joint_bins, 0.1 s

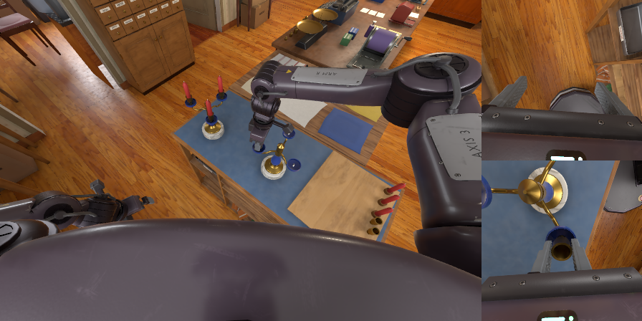R joints 92 12 -111 78 -71 6 86, 510 -35 977, -1 0 -100, -94 33 1, 30. L joints 49 107 -105 137 -25 -40 -48, 233 394 922, 25 18 -95, 57 -82 0, 110. Torso joints 848. Base. Camera 119 8 1541, 48 4 -88, 8 -100 0

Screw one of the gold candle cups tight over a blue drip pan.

128 129 130 128 127 127 170 50 128 129 129 129 127 128 129 255 127 128 128 128
